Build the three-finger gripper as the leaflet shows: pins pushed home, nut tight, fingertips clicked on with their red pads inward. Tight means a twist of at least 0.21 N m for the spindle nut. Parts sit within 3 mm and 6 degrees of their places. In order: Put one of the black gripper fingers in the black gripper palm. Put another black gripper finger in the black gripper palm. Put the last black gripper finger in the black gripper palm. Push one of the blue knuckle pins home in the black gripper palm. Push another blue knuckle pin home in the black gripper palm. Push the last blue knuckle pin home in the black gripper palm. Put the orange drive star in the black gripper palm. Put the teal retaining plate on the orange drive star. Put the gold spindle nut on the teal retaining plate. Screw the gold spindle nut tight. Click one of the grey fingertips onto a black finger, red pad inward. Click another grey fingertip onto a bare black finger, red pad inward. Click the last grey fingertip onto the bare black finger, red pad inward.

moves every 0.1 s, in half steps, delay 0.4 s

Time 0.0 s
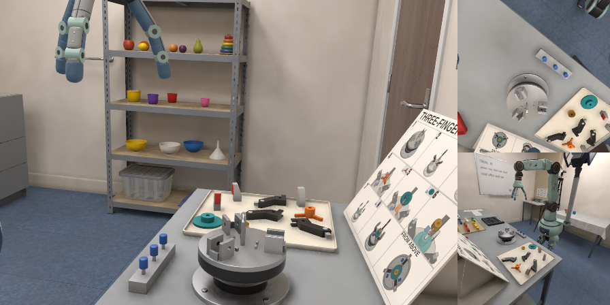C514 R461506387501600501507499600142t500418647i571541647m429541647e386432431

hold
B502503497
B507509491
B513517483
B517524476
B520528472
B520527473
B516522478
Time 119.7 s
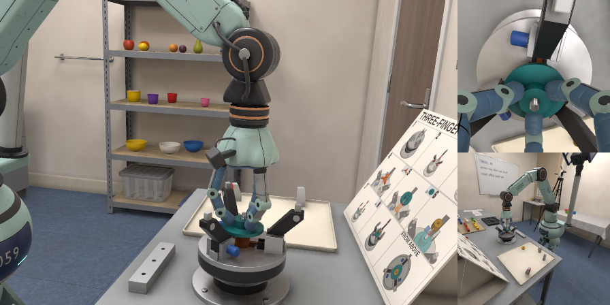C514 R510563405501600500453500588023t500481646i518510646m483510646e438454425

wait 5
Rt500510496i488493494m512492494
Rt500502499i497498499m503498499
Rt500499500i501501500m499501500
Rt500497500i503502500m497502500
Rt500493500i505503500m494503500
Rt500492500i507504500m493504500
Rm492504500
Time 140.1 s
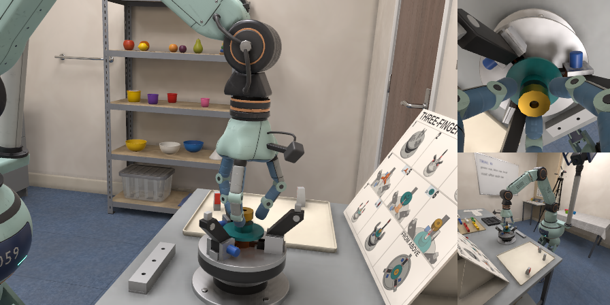C514 R510560405500600501405501470037t500473647i523513647m477514646e438453425

R500500500500390500500
R500500500500390500500
R500500500500392500500
R500500500500392500500
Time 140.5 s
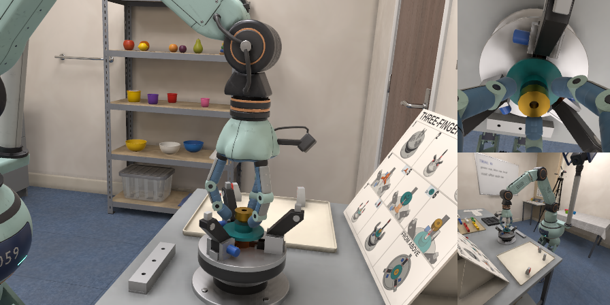C514 R510560405500600500458501409038t500473647i523514647m477514646e438453425

R500500500500392500500
R500500500500390500500
R500500500500390500500
R500500500500390500500
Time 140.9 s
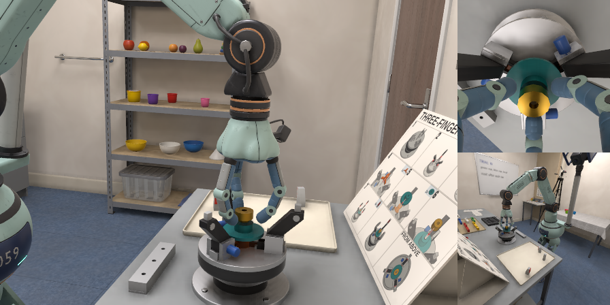C514 R510560405501600500539500408038t500473647i523514647m477514646e438453425

R500500500500390500500
R500500500500392500500
R500500500498390501500
R500500500498392501500
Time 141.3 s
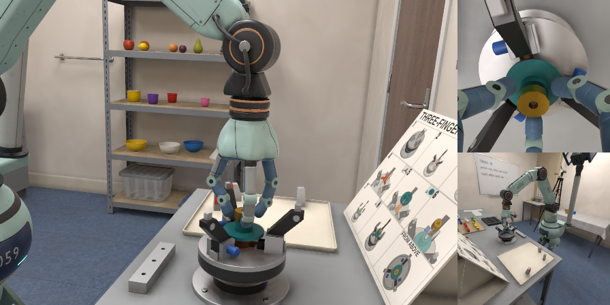C514 R510560405501600500594499467038t500473647i523514647m477514646e437453425

R500500500500392500500
R500500500500390500500
R500500500500392500500
R500500500500392500500
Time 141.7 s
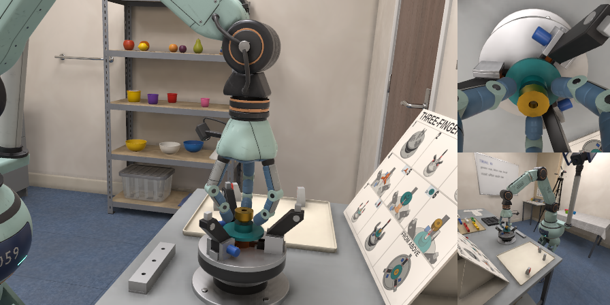C514 R510560405501600500588499547038t500473647i523514647m477514646e437453425

R500500500500390500500
R500500500498390501500
R500500500498392501500
R500500500500390500500
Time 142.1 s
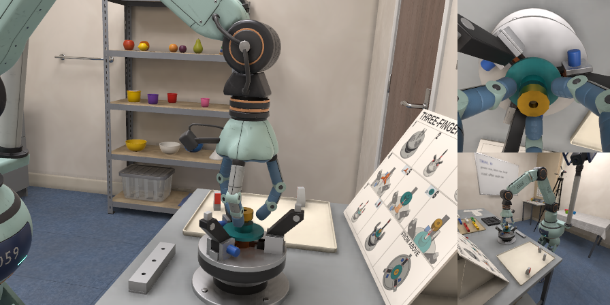C514 R510560405501600501525499597038t500473647i523514647m477514646e437453425

R500500500500398500500
R500500500500436500500
R500500500500478500500
hold
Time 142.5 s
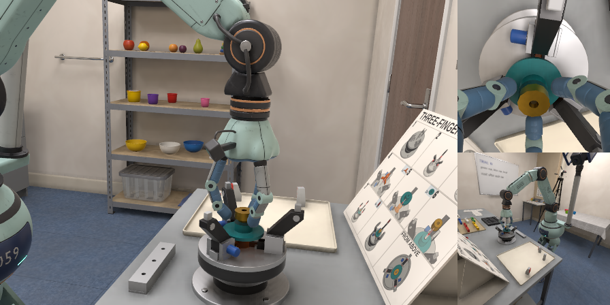C514 R510560405500600500446500584038t500473647i523514647m477514646e438453425

hold
R500500500500504500500t500505500i495496499m504497500
R500500500500506500500
R500500500500502500500t500505500i495497500
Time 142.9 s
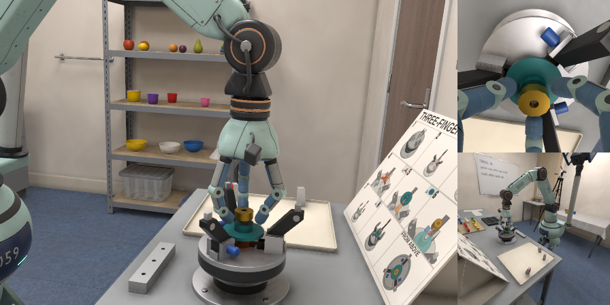C514 R510560405500600500412500548038t500473647i523514647m477514646e438453425

R500500500500504500500t500505500i496498500m504498500
R500500500500542500500t500505500i500501500m504498500
R500500500500584500500t500501500m504498500
R498500501500606500500t500503498i494497498m503497498
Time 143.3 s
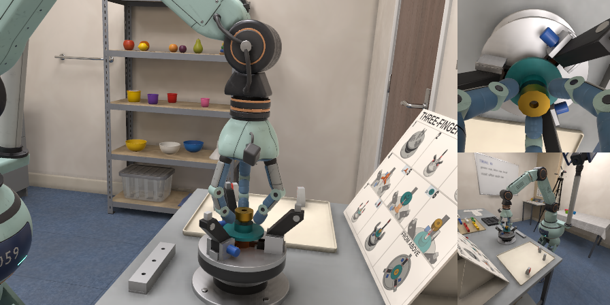C514 R510560405500600500413500550034t500475647i521512647m478513647e438453425

R498500501500610500500t500507496i488493495m508494495
R500500500500610500500t500512495i484491493m512492493
R500500500500608500500t500512495m513492493
R500500500500610500500
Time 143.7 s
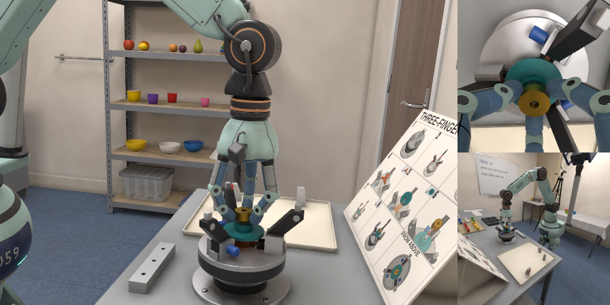C514 R510560405500600500433500575027t500479647i520511647m482511647e438453425

R500500500500608500500i487491493
R500500500500610500500
R500500500500610500500
R500500500500608500500
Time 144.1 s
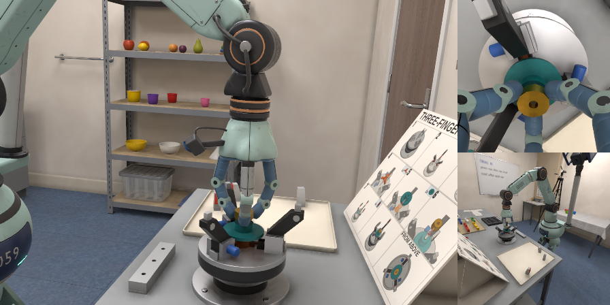C514 R509560405500600500511500599024t500480646i517510646m482510646e438453425

R500500500500608500500
R500500500500608500500
R500500500500608500500
R500500500499610498500
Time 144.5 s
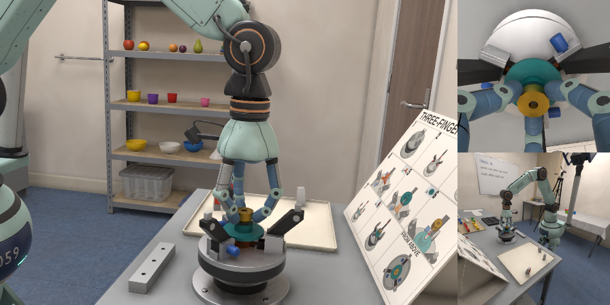C514 R510560405500600500580499560024t500480646i517510646m482510646e438453425

R500500500499610498500
R500500500502608499500
R500500500502608499500
R500500500500610500500
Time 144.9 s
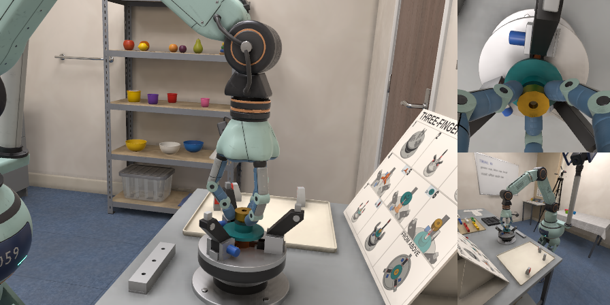C514 R510560405500600500598500482024t500480646i517510646m482510646e438453425

R500500500500610500500
R500500500500610500500
R500500500500610500500
R501500502500608500500
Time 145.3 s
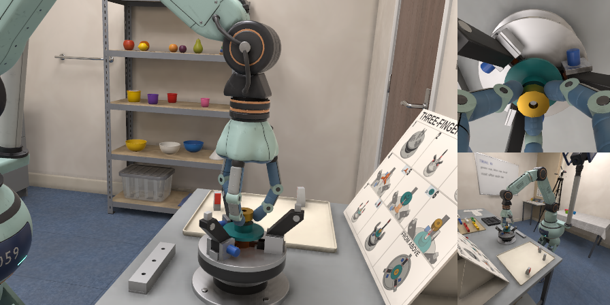C514 R510561405501600501553500415024t500480646i517510646m483510646e438453425

R501500502500608500500
R500500500500608500500
R500500500500608500500
R500500500500610500500
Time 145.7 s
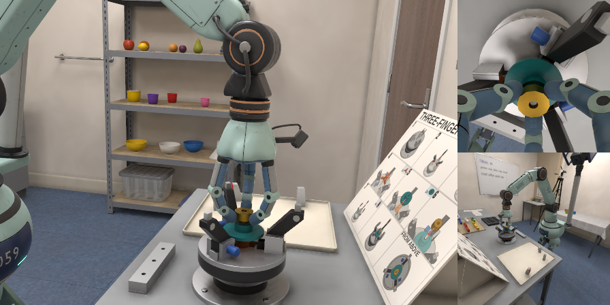C514 R510561405501600501473501404024t500480646i517510646m483510646e438453425

R500500500500602500500t500509496i491493495m509494495
R500500500500568500500t500503499i497497499m503498499
R500500500500528500500t500499500i501501500m499501500
R500500500500504500500t500497500i502502500m497501500
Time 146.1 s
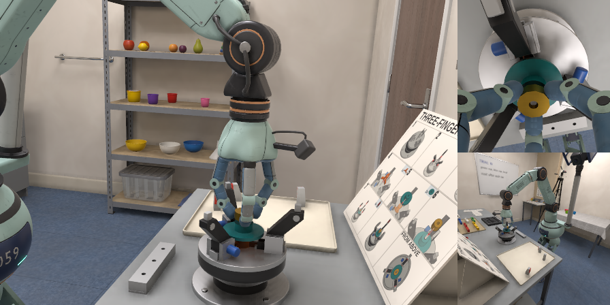C514 R510561405501600501411501455024t500480646i517510646m483510646e438453425

R500500500500488500500t500495500i504503500m496502500
R500500500500450500500t500494500i505503500m495503500
R500500500500410500500t500496500i504502500m497502500
R500500500500394500500i502501500
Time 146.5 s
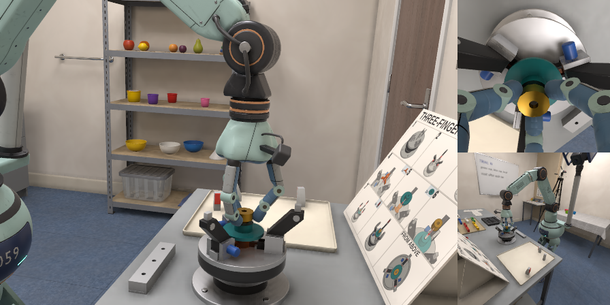C514 R509561405501600501400501504025t500479647i518510647m482511646e438453425

R500500500500392500500
R500500500500390500500
R500500500500390500500
R500500500500392500500
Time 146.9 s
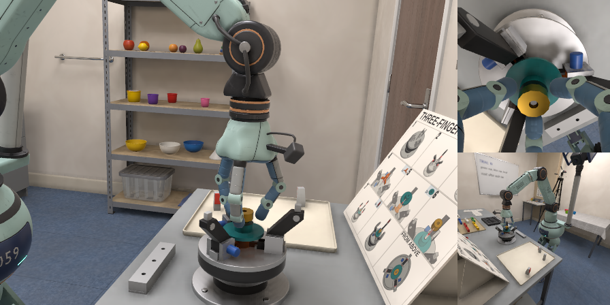C514 R509561405501600501405501468037t500473647i523513647m477513646e438453425

R500500500500392500500
R500500500500390500500
R500500500500390500500
R500500500500392500500
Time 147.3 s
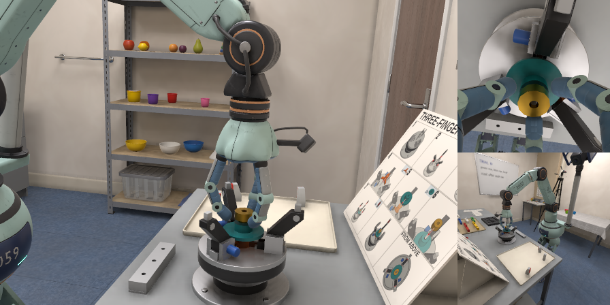C514 R509561405501600501459501409038t500473647i523514647m477514646e438453425

R500500500500392500500
R500500500500392500500
R500500500500392500500
R500500500500392500500
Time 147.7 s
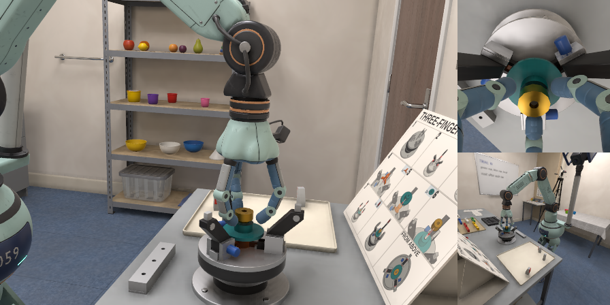C514 R509561405501600500540500408038t500473647i523514647m477514646e438453425

R500500500500392500500
R500500500500392500500
R500500500500390500500
R500500500498390501500
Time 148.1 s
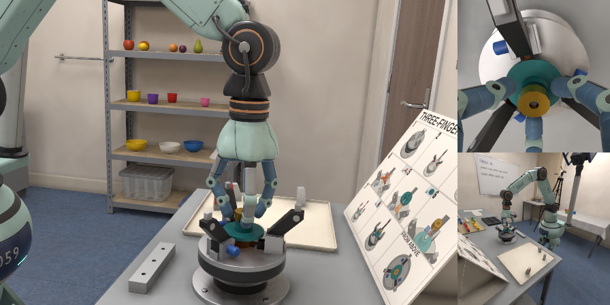C514 R509561405501600501594499467038t500473647i523514647m477514646e438453425

R500500500498390501500
R500500500500392500500
R500500500500392500500
R500500500500390500500
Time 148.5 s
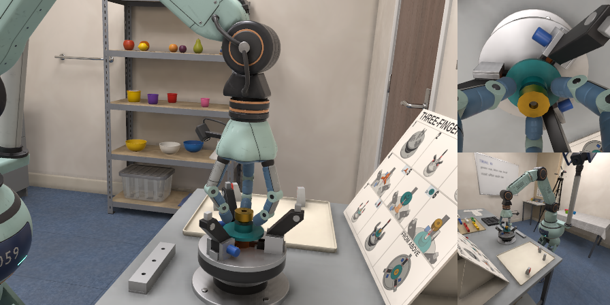C514 R509561405501600501588499547038t500473647i523514647m477514646e438453425

R500500500500392500500
R500500500500390500500
R500500500500390500500
R500500500499390498500
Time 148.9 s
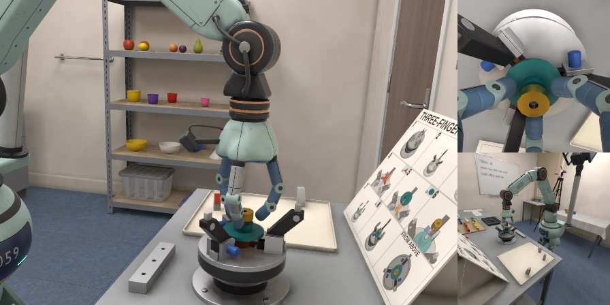C514 R509561405501600501524499597038t500473647i523514647m477514646e438453425

R500500500499398498500
R500500500500438500500
R500500500500478500500
hold
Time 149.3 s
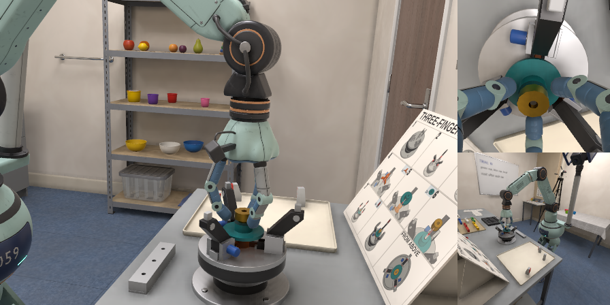C514 R509561405500600501445500584038t500473647i523514647m477514646e438453425

hold
R500500500500504500500t500505500i496497500m503498500
R500500500500506500500
R500500500500502500500t500505500i495497500m503498500
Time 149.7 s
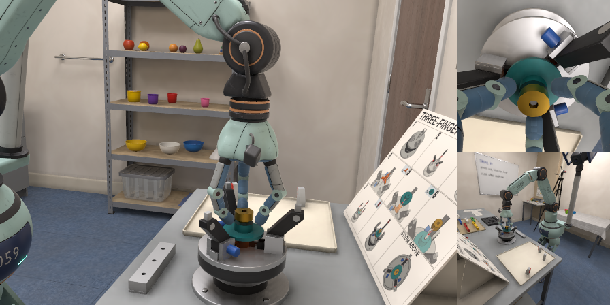C514 R510561405501600501412500548038t500473647i523514647m477514646e438453425

R500500500500504500500t500505500i495497500m504498500
R500500500500542500500t500505500i495498500m504498500
R500500500500586500500t500500499i499500500
R500500500500606500500t500503499i496498498m502498499
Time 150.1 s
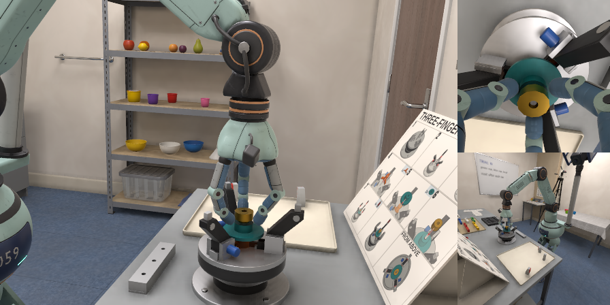C514 R509561405501600501413501550032t500476647i521512647m479512646e437453425

R500500500500608500500t500507497i490495495m507495496
R500500500500608500500t500512496i485492493m511492494
R501500502501610502500t500512495i485492492m513491493
R501500502502608499500
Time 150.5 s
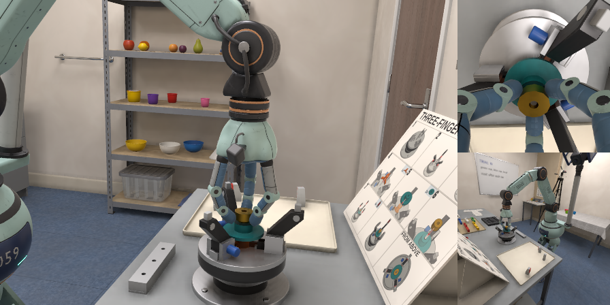C514 R510561405501600500434500575027t500479647i519510648m482512647e437453425

R500500500500608500500i486493493
R500500500500608500500m512492494
R500500500500610500500
R500500500502612499500
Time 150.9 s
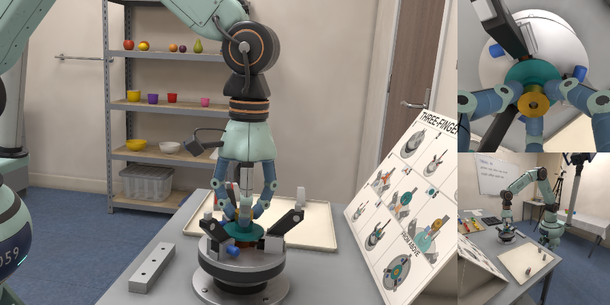C514 R509561405500600500511500599024t500480647i517509646m483511646e438453425

R500500500502608499500
R500500500500608500500
R500500500500610500500
R500500500500610500500
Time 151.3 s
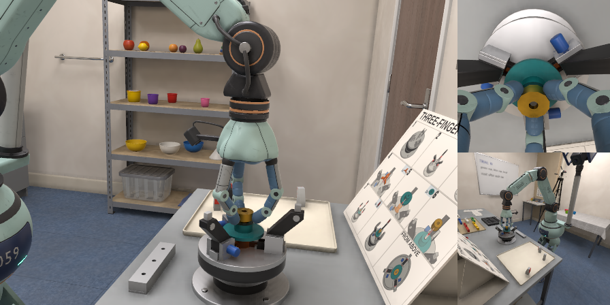C514 R509561405501600500580499560024t500480646i517509646m483511646e438453425

R500500500500610500500
R500500500500610500500
R500500500502610499500i485494493m512490493
R500500500502610499500
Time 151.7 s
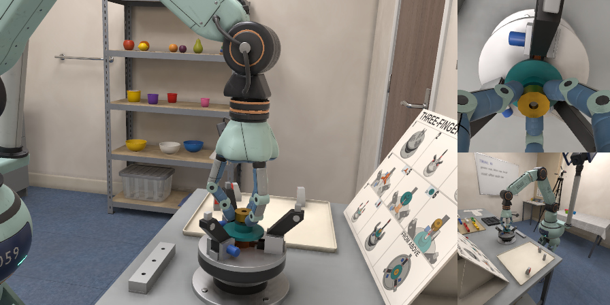C514 R509561405501600500598499481024t500480646i517509646m483511646e438453425

R500500500500610500500
R500500500500608500500
R498500501500608500500
R498500501500610500500
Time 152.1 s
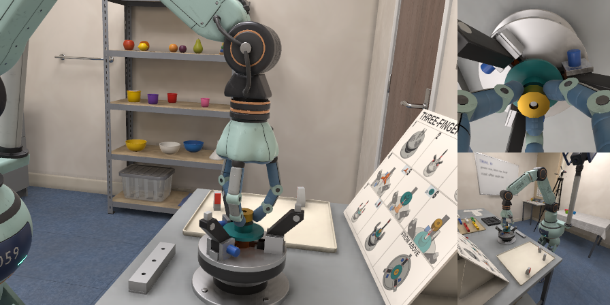C514 R510561405501600501552500415024t500480646i517509646m483511646e438453425

R500500500500610500500
R498500501500612500500
R498500501500608500500
R500500500500608500500
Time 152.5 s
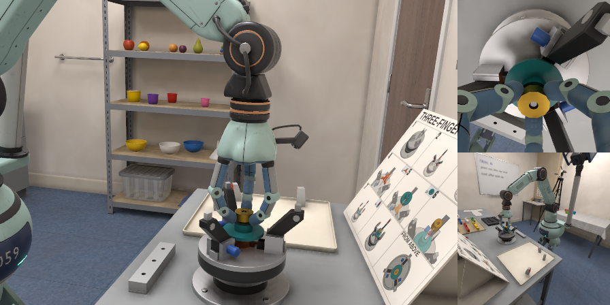C514 R510561405501600501472501404024t500480646i517510646m483510646e438453425

R501500502500602500500t500508496i489495495m509494495
R501500502500568500500t500503499i496498499m503498499
R501500502500528500500t500499500i501500500m499500500
R500500500500504500500t500497500i502502500m497501500
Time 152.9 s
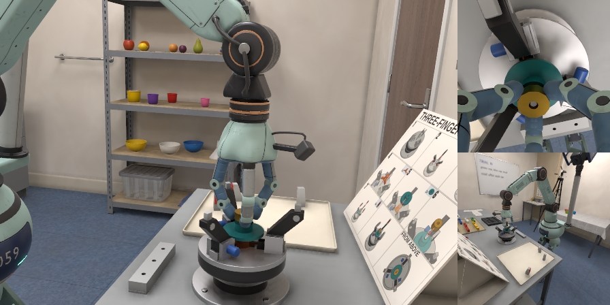C514 R510561405501600501410501456024t500480646i517510646m483510646e438453425

R500500500500488500500t500495500i504503500m495502500
R500500500500450500500t500494500i505504499m494503500
R500500500500412500500m497502500
R500500500500394500500t500498500i502501500
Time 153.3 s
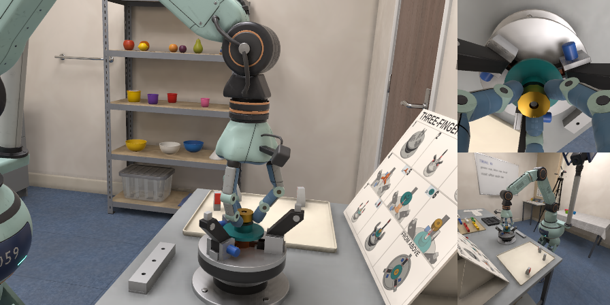C514 R510561405501600501400501505026t500480647i518510647m482511646e438453425

R500500500498392501500
R500500500498392501500
R500500500500390500500
R500500500500390500500
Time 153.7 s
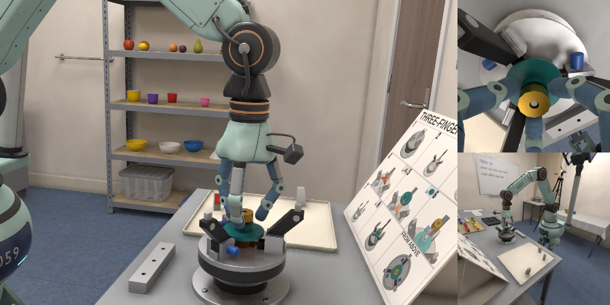C514 R510561405501600501405501469037t500473647i523513646m477514646e438453425

R500500500500392500500
R500500500500390500500
R500500500500390500500
R500500500500390500500
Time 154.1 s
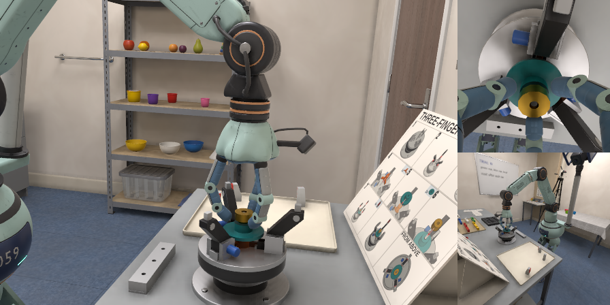C514 R510561405501600500458501409038t500473647i524513647m477514646e438453425

R500500500500390500500
R500500500500392500500
R500500500500392500500
R500500500498392501500
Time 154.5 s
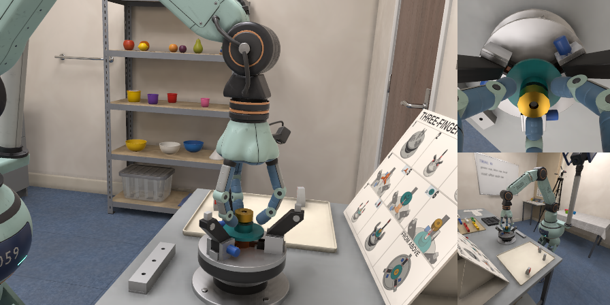C514 R510561405501600500539500408038t500473647i524513647m477514646e438453425

R500500500498392501500
R500500500500392500500
R500500500500390500500
R500500500500390500500
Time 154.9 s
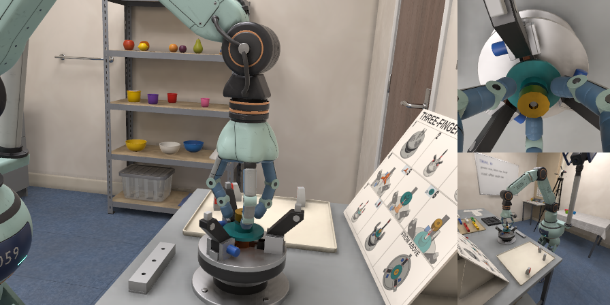C514 R510561405501600501594499467038t500473647i524513647m477514646e438453425

R500500500498392501500
R500500500498392501500
R500500500500392500500
R500500500500390500500
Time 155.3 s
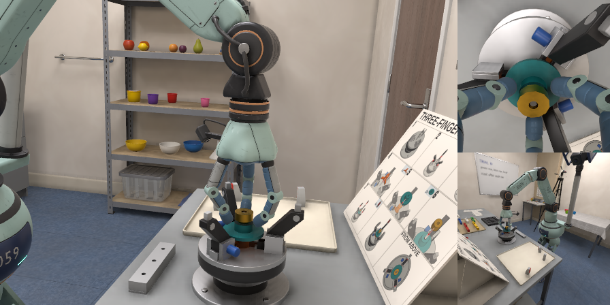C514 R510561405501600501588499547038t500473647i524513647m477514646e438453425

R500500500500390500500
R500500500500392500500
R500500500500390500500
R500500500500390500500
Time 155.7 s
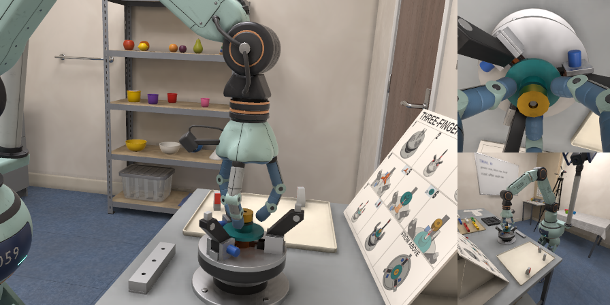C514 R510561405501600501526499597038t500473647i524513647m477514646e438453425

R500500500500398500500
R500500500499436498500
hold
R500500500500498500500
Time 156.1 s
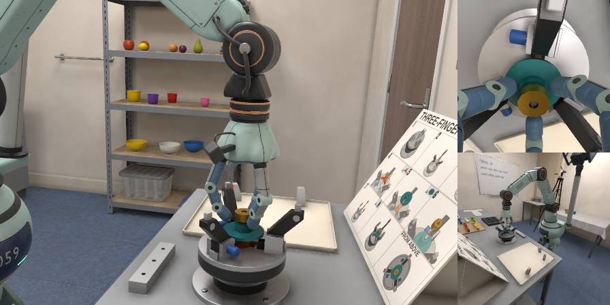C514 R510561405501600501446500584038t500473647i524513647m477514646e438453425

R500500500
Rt500505500i495498500m503498501
R500500500500504500500
R500500500500506500500t500505500i495498500m504497500
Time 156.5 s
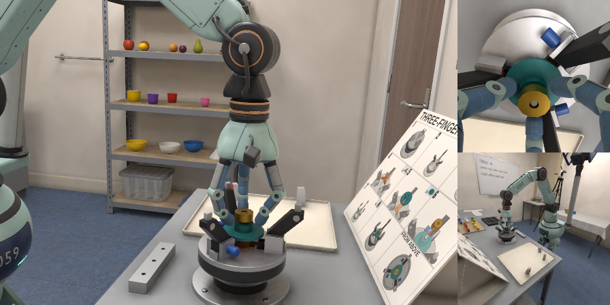C514 R510561405501600501413501549038t500473647i524513647m477514646e438453425

R500500500500502500500t500505500i495497500m505497500
R500500500500502500500t500505500i496497500m505497500
R500500500500540500500t500500499i500499500m505497500
R500500500500582500500t500506498i493495497m506496497
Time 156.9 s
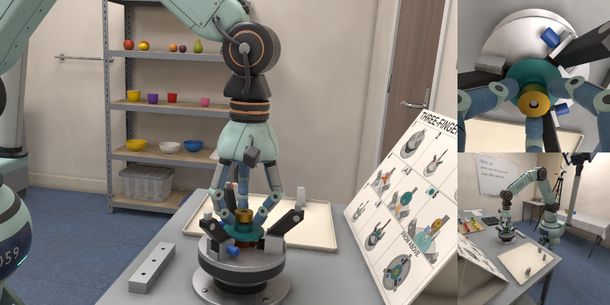C514 R510561405501600501413500549034t500475647i522513647m478513647e438453425

R500500500500602500500t500516492i479489488m519488488
R500500500500606500500t500526486i468483478m529482478
R500500500500606500500t500528484i466482474m531480475
R500498500500604500500
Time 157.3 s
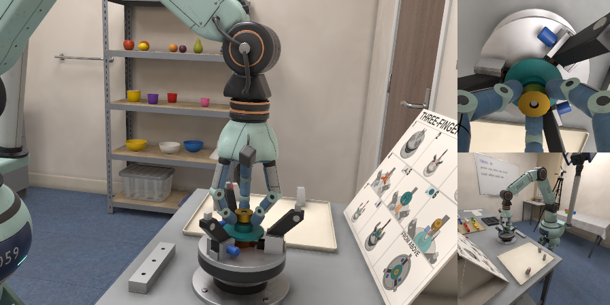C514 R510561405501600501420500561026t500479647i519510648m482511648e438453425

R500498500500606500500i467483475
R500498500500604500500
R500498500502606499500
R500498500502602499500
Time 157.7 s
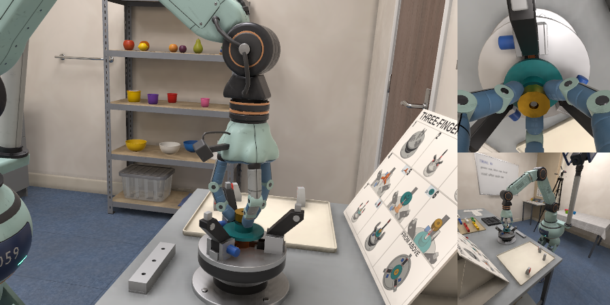C514 R510561405501600500486500599022t500481646i517509646m484510646e438453425

R500498500500584500500
R501498502500564500500
R500498500500556500500t500524487i470484479m528482479
R500498500500552500500t500519490i476487485m522485485
